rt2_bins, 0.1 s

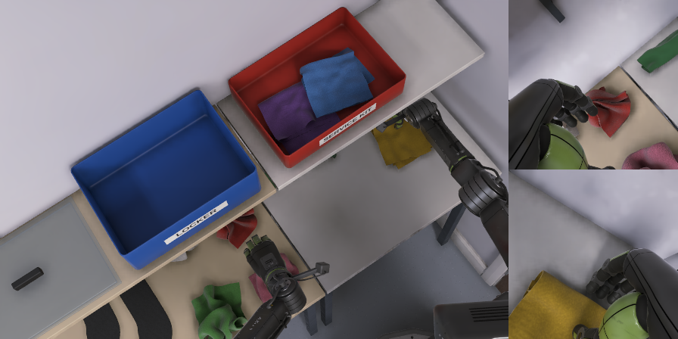R 688 -366 20, -3 1 -100, 98 -21 -3, 39, tips 15 20 124, 21 74 125, 4 74 125, -13 75 122, -28 77 110. L 509 173 171, 21 -2 -98, -97 10 -21, 63, tips 15 -8 124, 21 -85 125, 4 -85 125, -13 -86 121, -28 -88 109. Base. Camera 50 321 1932, 36 -13 -92, -55 -83 -10

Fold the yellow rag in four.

0 128 128 127 128 128 128 149 128 128 128 128 128 128 128 128 128 128 128 128 128 128 128 128 128 128 128 128 128 88 128 128 128 128 128 128 128 128 128 128 128 128 128 128 128 128 128 128
